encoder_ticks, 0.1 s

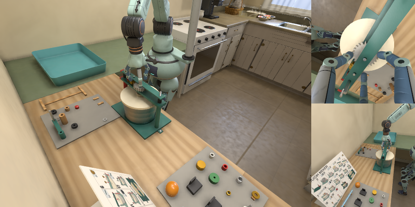R joints -32 28 96 2 56 30, 408 280 236, -11 2 -99, 99 2 -11, 69, tips 0 -36 151, 38 26 147, -38 25 147. Torso joints 306. Base. Camera 828 817 661, -55 -53 -64, -74 67 7
1682,2364,3139,2066,2691,2392,69,0,-36,151,38,26,147,-38,25,147,306,0,0,2048

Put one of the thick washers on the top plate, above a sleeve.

1681,2354,3134,2066,2705,2393,77,0,-45,148,40,25,147,-40,25,147,306,0,0,2048
